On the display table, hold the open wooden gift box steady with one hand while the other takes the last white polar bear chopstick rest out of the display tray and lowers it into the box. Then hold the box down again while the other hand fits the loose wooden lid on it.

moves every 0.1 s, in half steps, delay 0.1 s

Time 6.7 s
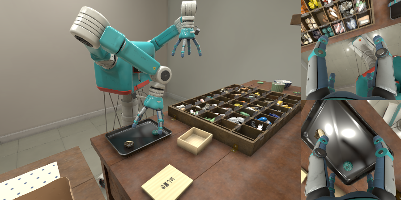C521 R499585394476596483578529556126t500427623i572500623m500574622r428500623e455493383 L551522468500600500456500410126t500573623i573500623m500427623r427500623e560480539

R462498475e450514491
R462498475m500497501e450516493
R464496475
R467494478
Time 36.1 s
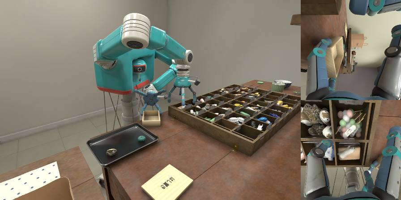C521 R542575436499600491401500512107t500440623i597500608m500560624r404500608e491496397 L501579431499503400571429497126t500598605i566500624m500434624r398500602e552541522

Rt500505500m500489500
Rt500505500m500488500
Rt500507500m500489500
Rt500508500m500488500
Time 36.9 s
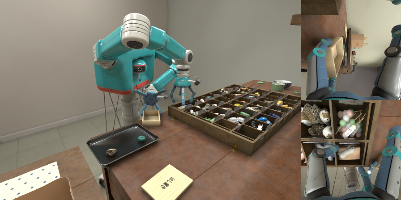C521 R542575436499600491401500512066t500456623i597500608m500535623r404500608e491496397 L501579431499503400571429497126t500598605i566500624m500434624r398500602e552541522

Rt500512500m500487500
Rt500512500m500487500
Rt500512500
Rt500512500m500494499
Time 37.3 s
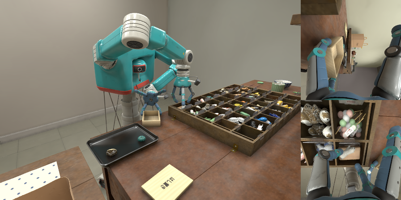C521 R542575436499600491401500512040t500469623i597500608m500522624r404500608e491496397 L501579431499503400571429497126t500598605i566500624m500434624r398500602e552541522

Rt500512500m500495499
Rt500506500
Rt500507496i498500502m500485493r502500502
Rt500503500i499500500m500499500r499500500
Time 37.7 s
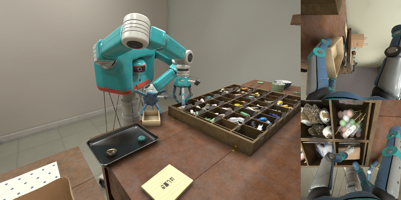C521 R542575436499600491401500512020t500482623i597500608m500515623r404500608e491496397 L501579431499503400571429497126t500598605i566500624m500434624r398500602e552541522

Rt500507497i499500501m500492496r501500501
Rt500513494i497500502m500485491r504500504
Rt500499500i502500499m500502501r501500500
R504498501500502500500t500503499i501500499m500495498r500500499
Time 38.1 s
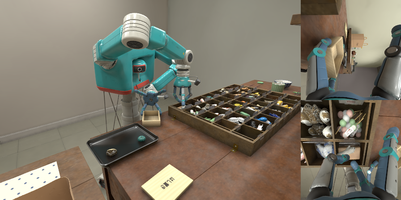C521 R542575436499600491401500512003t500489620i594500611m500505619r406500610e491496397 L501579431499503400571429497126t500598605i566500624m500434624r398500602e552541522

R509500502502504499500t500495504i503500497m500512506r497500497
R511502503502504499500i503500497
R511502503502504499500
R507500502i502500498
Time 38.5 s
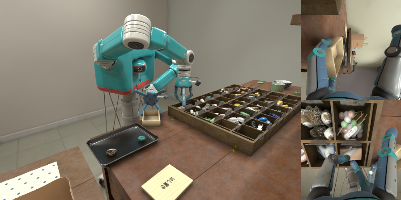C521 R544576436499600492401500514008t500488622i593500612m500509621r405500609e492497398 L501579431499503400571429497126t500598605i566500624m500434624r398500602e552541522

hold
hold
R498510499502502499500i502500498
R499522498504504499500i502500498
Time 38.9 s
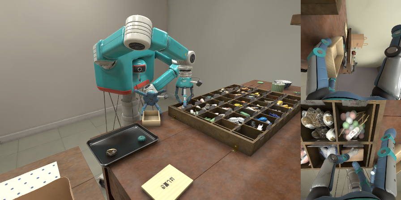C521 R545576437499600493401500515014t500487623i592500613m500514623r404500608e492497398 L501579431499503400571429497126t500598605i566500624m500434624r398500602e552541522

R499524498
R498518501
R496514501500494500500
R493508498500486500500i504500497e500500500
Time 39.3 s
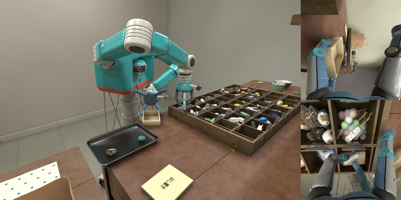C521 R545581436499600495401500517014t500486623i590500614m500514623r404500608e493500397 L501579431499503400571429497126t500598605i566500624m500434624r398500602e552541522

R491502496498480501500
R488500495498476501500
R488500495498472501500t500499501i503500497
R488500495498474501500i503500497
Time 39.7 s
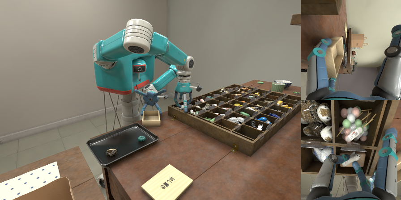C521 R543582436500600494400500504014t500487623i593500612m500514623r404500608e492500397 L501579431499503400571429497126t500598605i566500624m500434624r398500602e552541522

R493500496498484501500i503500497
Ri502500498
R498500501500500500500t500498501
hold
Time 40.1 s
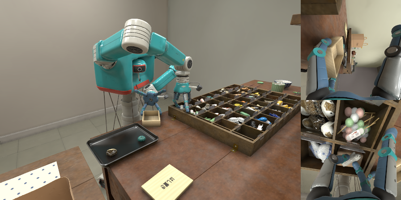C521 R542582435500600493400500491014t500487623i593500612m500514623r404500608e491500396 L501579431499503400571429497126t500598605i566500624m500434624r398500602e552541522

R498500501500498500500i502500498
R498498499500490500500i502500498
R496496499500484500500i502500498
R498486501502498499500t500498501
